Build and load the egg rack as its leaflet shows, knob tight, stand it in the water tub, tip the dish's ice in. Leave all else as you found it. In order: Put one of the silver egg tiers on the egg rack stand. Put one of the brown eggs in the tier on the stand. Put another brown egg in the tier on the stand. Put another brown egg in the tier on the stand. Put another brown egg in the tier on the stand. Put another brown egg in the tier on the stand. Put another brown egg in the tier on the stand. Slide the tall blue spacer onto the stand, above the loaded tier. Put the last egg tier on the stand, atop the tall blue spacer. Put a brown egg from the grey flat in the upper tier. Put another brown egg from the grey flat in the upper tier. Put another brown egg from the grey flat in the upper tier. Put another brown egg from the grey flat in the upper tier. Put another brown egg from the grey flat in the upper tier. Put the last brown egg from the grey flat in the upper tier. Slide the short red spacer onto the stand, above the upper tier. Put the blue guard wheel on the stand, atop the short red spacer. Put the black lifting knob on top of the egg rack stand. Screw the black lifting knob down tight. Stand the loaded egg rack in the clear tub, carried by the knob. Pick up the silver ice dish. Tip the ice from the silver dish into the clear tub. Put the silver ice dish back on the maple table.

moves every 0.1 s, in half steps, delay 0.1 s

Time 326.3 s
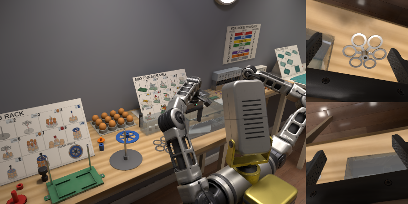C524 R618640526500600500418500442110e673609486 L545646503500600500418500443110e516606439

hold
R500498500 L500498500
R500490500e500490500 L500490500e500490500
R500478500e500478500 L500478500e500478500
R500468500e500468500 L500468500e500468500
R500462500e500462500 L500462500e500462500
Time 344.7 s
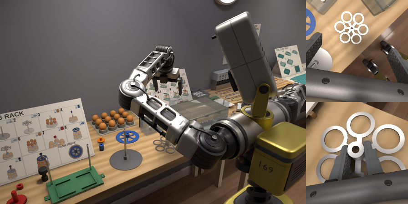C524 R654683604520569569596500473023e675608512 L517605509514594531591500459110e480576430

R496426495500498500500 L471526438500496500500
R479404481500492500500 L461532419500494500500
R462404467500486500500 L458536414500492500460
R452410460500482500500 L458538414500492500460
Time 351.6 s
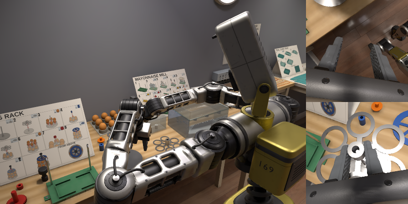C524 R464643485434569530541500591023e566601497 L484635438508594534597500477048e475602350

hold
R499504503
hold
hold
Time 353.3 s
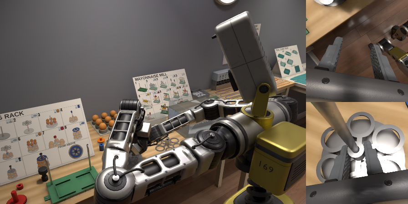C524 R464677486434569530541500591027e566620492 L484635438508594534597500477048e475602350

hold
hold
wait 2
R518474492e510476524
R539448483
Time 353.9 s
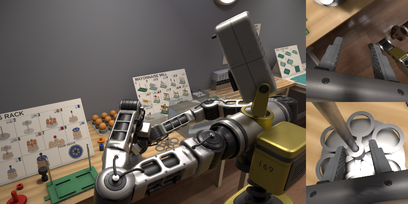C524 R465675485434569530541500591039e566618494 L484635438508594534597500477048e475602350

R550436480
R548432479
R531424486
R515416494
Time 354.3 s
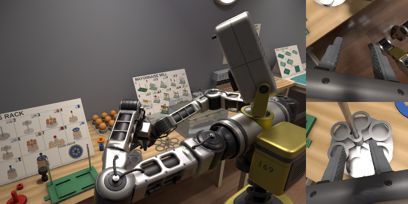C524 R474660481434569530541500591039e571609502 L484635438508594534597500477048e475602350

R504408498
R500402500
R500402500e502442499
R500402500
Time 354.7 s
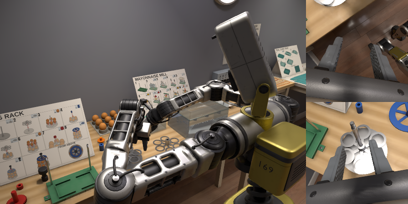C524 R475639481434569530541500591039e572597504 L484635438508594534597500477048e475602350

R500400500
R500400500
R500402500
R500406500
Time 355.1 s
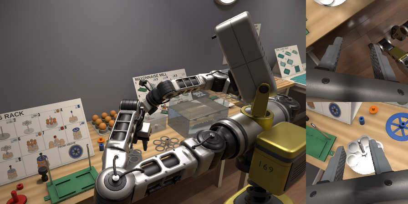C524 R475617481434569530541500591039e572587502 L484635438508594534597500477048e475602350

R500420500
R500440500 L502504506
R497468499 L518520527504498500500
R498490501 L536538554510498498500
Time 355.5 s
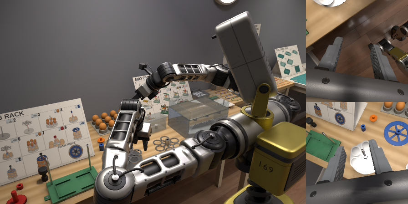C524 R475604481434569530541500591039e572580499 L485637441507593535598501478048e474602352

L544548572514498496500
L545548583516498497500
L541542594518498497500
L537536600518498497500e470496587
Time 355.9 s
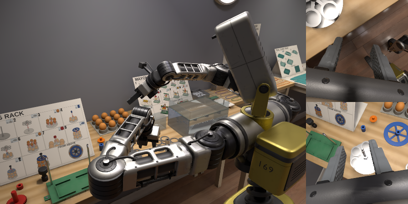C524 R475604481434569530541500591039e572580499 L495647458509589545598501479048e467601365

L535536600516498497500
L538538597516498497500
L541544594518498497500
L541544594518498497500
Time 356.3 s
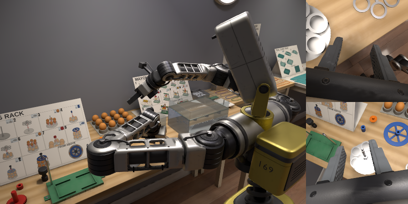C524 R475604481434569530541500591039e573580499 L503656480511583555598500480048e463604386

L540546592516498497500
L542546591516498497500
L542544591518498497500e517544584
L539542590518498497500
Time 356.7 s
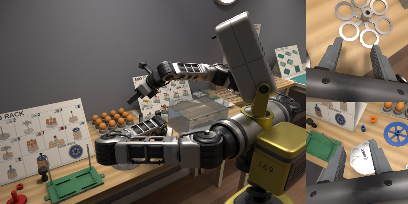C524 R475604481434569530541500591039e572580499 L513666500512575565598500481048e465612406

L533538577514498498500
L525530559511498500500
L512514534506498499500
hold
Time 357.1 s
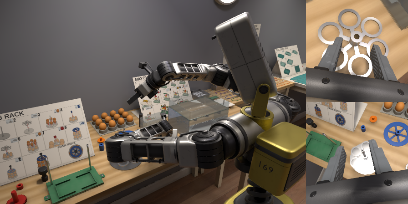C524 R475604481434569530541500591039e573580499 L519672512513570570598500482048e469620417

L498500501
hold
L499504503
L501526517
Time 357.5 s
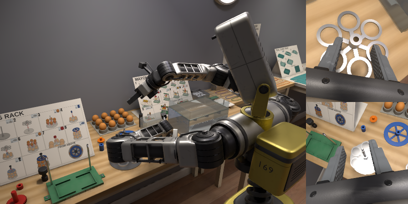C524 R475604481434569530541500591039e572580499 L518673513512570571598500482048e469621417

L503548532
L503548532e518522527
L503534523e515516520
L503516512e508508509
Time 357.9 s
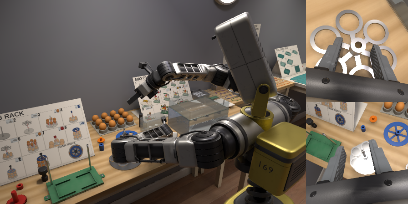C524 R475604481434569530541500591039e573580499 L519682519513570571598500482048e473626422

Le501500502
hold
L498500501500500500460
L498500501500500500460
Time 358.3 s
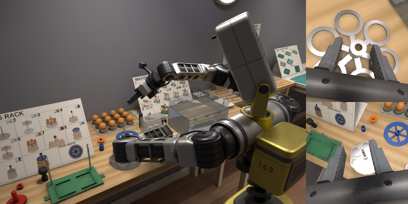C524 R475604481434569530541500591039e573580499 L519682519512570571598500482031e473626422

L500500500500500500469
hold
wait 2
L501468497
L503438492500502500500
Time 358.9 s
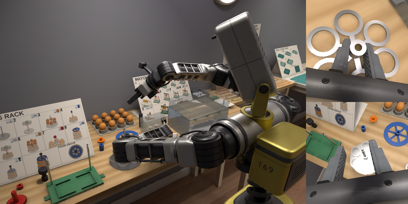C524 R475604481434569530541500591039e573580499 L519680519513570571598500482023e473625422

L506436473500510500500
L509454450500520500500
L511468430500528500500e470456446
L515478415502534499500e472456436
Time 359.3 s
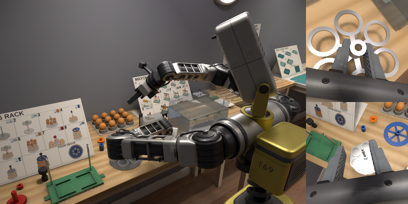C524 R475604481434569530541500591039e573580499 L521669509522570568595500470023e467616414

L518482405500538500500
L519482402500538500500
L517482403500538500500
L517482403500538500500
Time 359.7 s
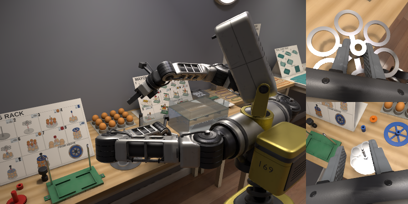C524 R475604481434569530541500591039e573580499 L525665488539570560583501445023e463607398

L517482403499538498500
L518482405499538498500
L516484417500534500500
L513488434500526500500
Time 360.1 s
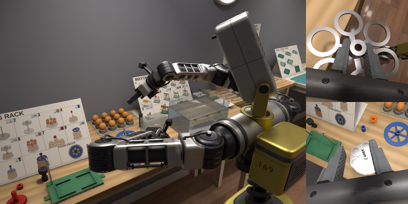C524 R475604481434569530541500591039e573580499 L528662468554569547566501424023e463604382

L506494463500516500500
L501498487
hold
hold
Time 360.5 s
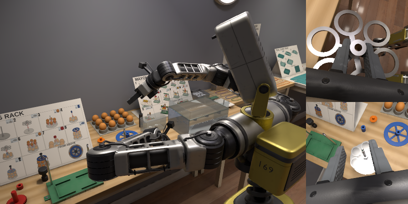C524 R475604481434569530541500591039e573580499 L529661463557570543560501420023e464604378

B500500501
B504500508
B511500520
R497502499 B519501535
B526501548
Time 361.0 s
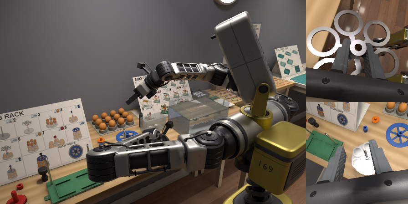C524 R471604478433569527537500593039e565580502 L525661463555570546563501423023e463604374

B531501559
B535502566
R499500498498498501500 L499500498 B537503571
B538503572
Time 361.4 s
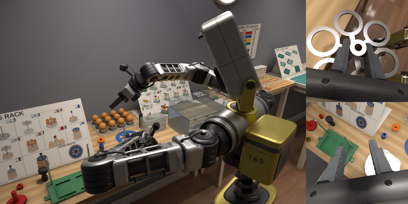C524 R452604466429569514520500598039e538580506 L508661461546570555577501436023e464604361

R500500498500500500500 B537502571
B534502565
B530502557
R500500500 B525501547
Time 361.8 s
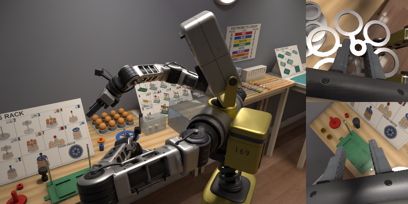C524 R433604448428569499499500600039e511580506 L489661455534570564588500453023e467604349

B518501534
R502498502 L502498502 B510500519
R504498502 B503500509
L502498502 B499500513
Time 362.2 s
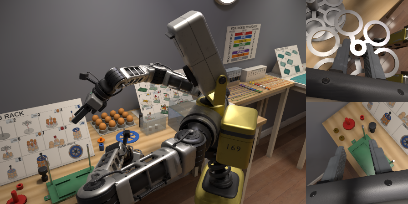C524 R426604439428569492490500599039e501580504 L481661451528569566592500461023e468604344

B499500529
B500500546
R499500496 L499500496 B501500558
B501500564
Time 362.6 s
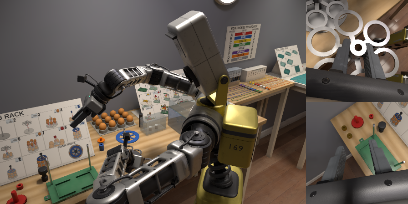C524 R427604425429569485479500598039e493581496 L481661443521570569596501471023e481604334

R500500498 B500500566
B500500562
B500500553
B500500540
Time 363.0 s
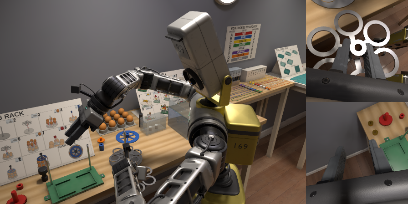C524 R432604400434569472461500592039e484581483 L481661427507569572599501490023e502604321

B500500524
R500498504
L498500504
R498500504
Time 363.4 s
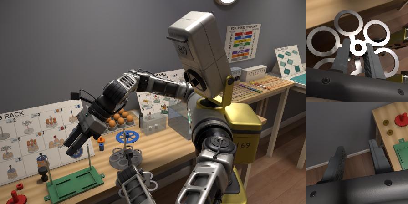C524 R434604392435569468456500590039e482580480 L482661423503569572600500496023e506604318

L500498500
hold
hold
hold
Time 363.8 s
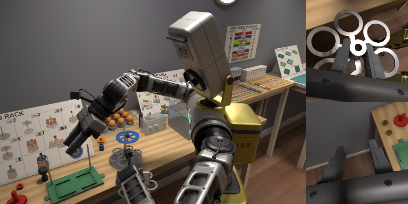C524 R434604393435569468456500590039e482581480 L482661423503570572600500495023e506604318

R497514537501504498500
R495530576500508496500
R492538599501510494500
R491540605501512494511
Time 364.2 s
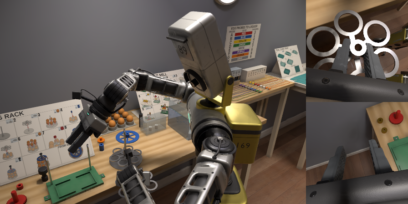C524 R433608403435570470459501591039e480583492 L482661423503570572600501496023e506604318

R494540605501512494500
R494542605502512492500
R493542606502512492500
R493542606502512492500
